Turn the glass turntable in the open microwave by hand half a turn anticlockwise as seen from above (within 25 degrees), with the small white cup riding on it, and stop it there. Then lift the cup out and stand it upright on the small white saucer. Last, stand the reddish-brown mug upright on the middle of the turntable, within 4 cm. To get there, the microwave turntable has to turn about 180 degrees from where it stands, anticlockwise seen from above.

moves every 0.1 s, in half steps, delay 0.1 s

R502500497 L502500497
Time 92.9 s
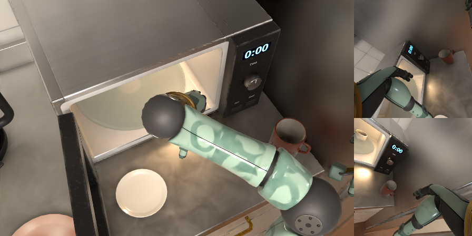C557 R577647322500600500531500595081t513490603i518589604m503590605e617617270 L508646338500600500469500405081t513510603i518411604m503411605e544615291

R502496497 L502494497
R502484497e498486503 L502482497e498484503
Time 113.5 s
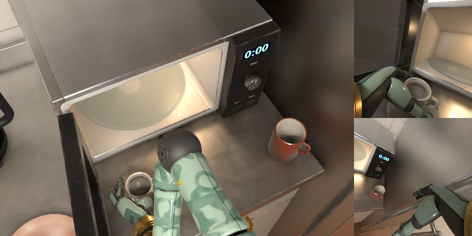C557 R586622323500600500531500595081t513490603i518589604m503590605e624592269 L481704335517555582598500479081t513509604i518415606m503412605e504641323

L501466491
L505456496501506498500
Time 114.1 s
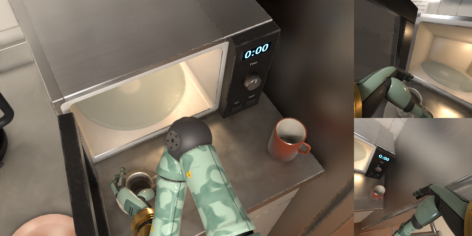C557 R586622323500600500531500595081t513490603i518589604m503590605e624592269 L486691337529552580594499467081t513509604i518414605m503412605e511631325

L588490539509534494500
L593496535506532495500
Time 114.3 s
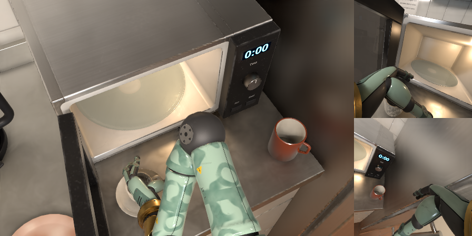C557 R586622323500600500531500595081t513490603i518589604m503590605e624592269 L493690341538550578590498457081t513509604i518414605m503412605e514630326

L595500531506530495500
L597502528509530494500
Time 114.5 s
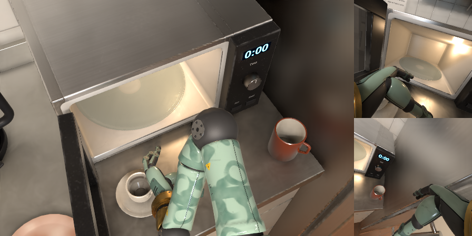C557 R586622323500600500531500595081t513490603i518589604m503590605e624592269 L503689345548547574585498447081t513509604i518414605m503412605e519629326

L597502528509530494500
L596504527506528495500e555496501
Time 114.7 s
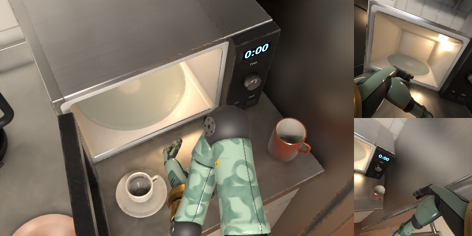C557 R586622323500600500531500595081t513490603i518589604m503590605e624592269 L515689349557544570578498437081t513509604i518414605m503412605e523628327

L598504526506526495500
L599504525506526495500
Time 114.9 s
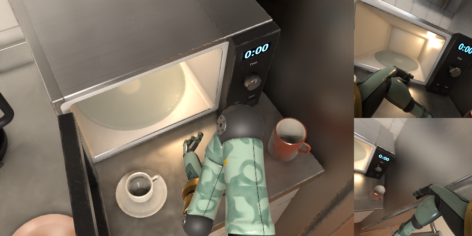C557 R586622323500600500531500595081t513490603i518589604m503590605e624592269 L528690353567540563569498428081t513509604i518414605m503412605e532628327

L598504524506526495500
L595504524505526496500
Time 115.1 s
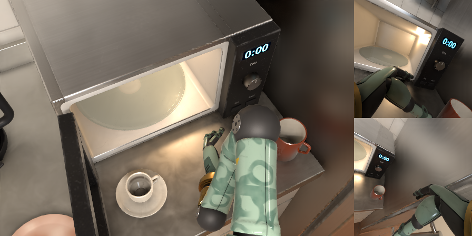C557 R586622323500600500531500595081t513490603i518589604m503590605e624592269 L537690355572538558563498423081t513509604i518414605m503412605e534628326

L589504522505524496500
L566502517505518496500
